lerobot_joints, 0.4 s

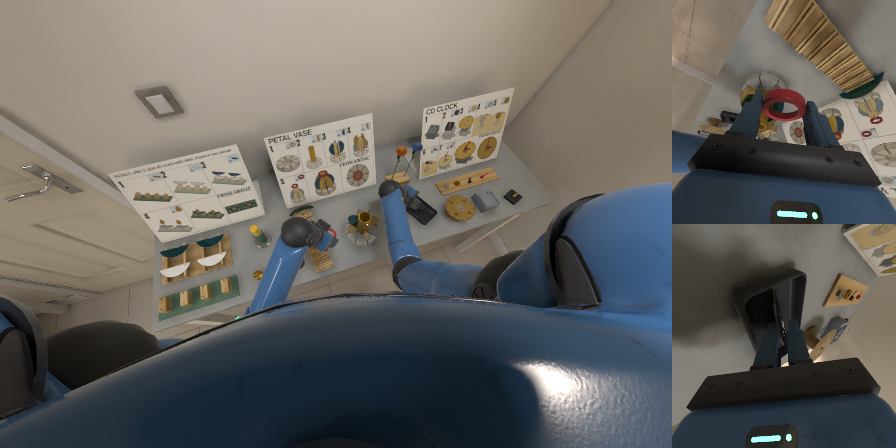R joints 7 12 73 -44 -76 145, 517 -422 39, 8 -69 -72, 55 -57 60, 15. L joints -37 -7 126 5 -95 -11, 375 -27 173, 28 -32 -90, 75 66 0, 57. Torso joints 733. Base. Camera 91 -10 857, 43 -7 -90, -16 -99 0
{"right_j1.pos": 7.1, "right_j2.pos": 11.7, "right_j3.pos": 72.6, "right_j4.pos": -43.8, "right_j5.pos": -76.4, "right_j6.pos": 145.0, "right_grip.pos": 16, "left_j1.pos": -36.5, "left_j2.pos": -7.0, "left_j3.pos": 126.3, "left_j4.pos": 5.0, "left_j5.pos": -94.5, "left_j6.pos": -10.8, "left_grip.pos": 60, "t1.pos": 732.7, "forward.pos": 0.0, "left.pos": 0.0, "turn_left.pos": 0.0}

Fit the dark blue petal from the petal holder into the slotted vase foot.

{"right_j1.pos": 4.0, "right_j2.pos": 10.1, "right_j3.pos": 82.7, "right_j4.pos": -40.1, "right_j5.pos": -84.1, "right_j6.pos": 138.8, "right_grip.pos": 19, "left_j1.pos": -36.5, "left_j2.pos": -7.0, "left_j3.pos": 126.3, "left_j4.pos": 5.0, "left_j5.pos": -94.5, "left_j6.pos": -10.8, "left_grip.pos": 50, "t1.pos": 732.7, "forward.pos": -0.2, "left.pos": -0.1, "turn_left.pos": 0.0}
